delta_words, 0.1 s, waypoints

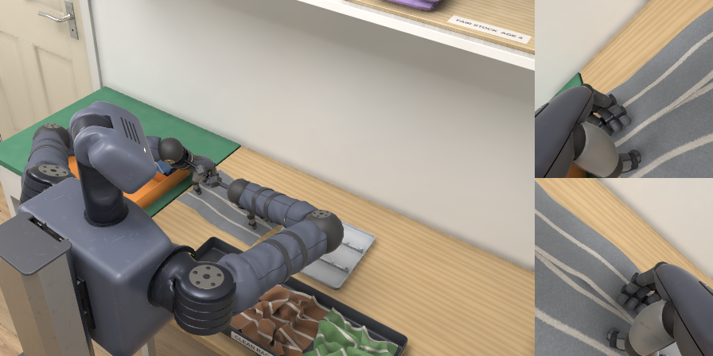R 31 1167 1262, 3 100 4, 57 -5 82, 32, tips 15 23 124, 21 70 125, 4 70 125, -13 69 122, -28 71 109. L -137 1167 1404, 3 100 3, -66 5 -75, 32, tips 15 -23 124, 21 -70 125, 4 -70 125, -12 -69 121, -27 -72 109. Camera 1183, 3 62 78, 100 -5 0

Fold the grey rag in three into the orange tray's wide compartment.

R right 2 down 2 away 4 tipaway 0 close 10t500505500i500495500m500493500r500492500l500494500 L right 4 down 2 away 4 tipaway 0 close 11t500493500i500505500m500507500r500506500l500506500
